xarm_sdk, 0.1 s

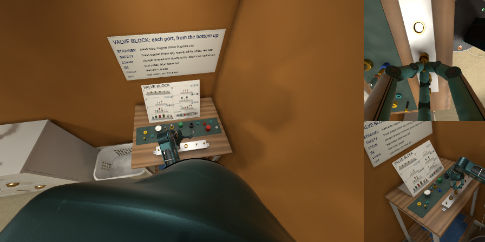R 367 164 90, 0 0 -100, -98 18 0, 2, tips 0 -10 152, 8 5 153, -7 4 153. Base. Head 20 57. Camera 96 24 844, 51 18 -84, 34 -94 0
arm.set_servo_cartesian([367.0, 164.1, 90.5, 179.9, -0.3, -100.1])
arm.set_gripper_position(13)
arm.move_thumb(0.0, -10.4, 152.2)
arm.move_index(7.9, 4.6, 152.6)
arm.move_middle(-7.5, 4.3, 152.5)
base.move(0.0, 0.0, 0.0)
head.move(19.7, 57.0)

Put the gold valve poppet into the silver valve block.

arm.set_servo_cartesian([367.1, 164.2, 85.5, 180.0, -0.3, -100.1])
arm.set_gripper_position(0)
arm.move_thumb(0.0, -7.4, 150.8)
arm.move_index(2.6, 2.0, 149.6)
arm.move_middle(-2.2, 1.8, 149.6)
